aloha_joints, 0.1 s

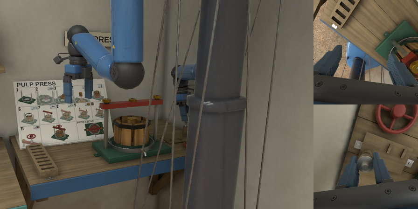R joints 11 10 71 -9 -92 -39, 428 -321 842, -22 -11 -97, -47 88 0, 31. L joints 8 -12 125 0 -113 -160, 347 252 1003, 0 0 -100, 46 -89 0, 94. Torso joints 835. Base. Camera -803 650 1270, 82 -53 -23, -53 -85 5
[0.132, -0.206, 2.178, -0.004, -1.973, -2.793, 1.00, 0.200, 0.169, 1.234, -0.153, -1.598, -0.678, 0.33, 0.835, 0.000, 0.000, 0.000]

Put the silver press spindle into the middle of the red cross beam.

[0.131, -0.205, 2.177, -0.004, -1.973, -2.792, 1.00, 0.200, 0.172, 1.226, -0.152, -1.593, -0.677, 0.00, 0.835, 0.000, 0.000, 0.000]
